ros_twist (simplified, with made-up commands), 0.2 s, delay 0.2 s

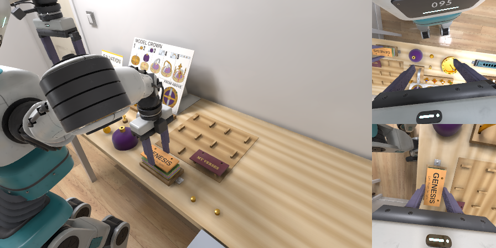R 244 -391 65, 0 0 -100, 96 -27 0, 57. L 303 -41 297, 0 0 -100, 0 100 0, 128. Base. Camera -169 -718 580, 71 37 -60, 42 -90 -6

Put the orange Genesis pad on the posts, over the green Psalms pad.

right_twist: {linear: {x: 0.000, y: 0.000, z: -0.023}, angular: {x: 0.00, y: 0.00, z: 0.00}}
right_gripper: {position: 0.053}
left_twist: {linear: {x: 0.000, y: 0.000, z: 0.000}, angular: {x: 0.00, y: 0.00, z: 0.00}}
left_gripper: {position: 0.128}
cmd_vel: {linear: {x: 0.000, y: 0.000}, angular: {z: 0.00}}
